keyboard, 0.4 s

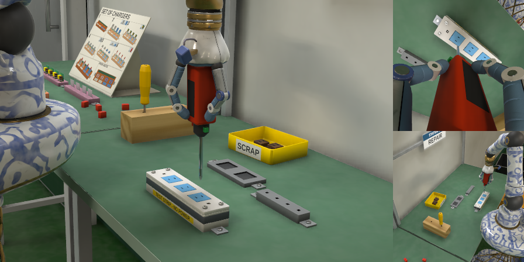R 15 266 1014, -1 100 0, -62 0 78, 36, tips 0 -23 143, 20 18 145, -29 1 143. Base. Camera 467, 1 28 96, 100 -3 0

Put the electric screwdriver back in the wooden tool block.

> a14 r4 w93 e3 x15 index -1 2 0 middle -1 -1 0
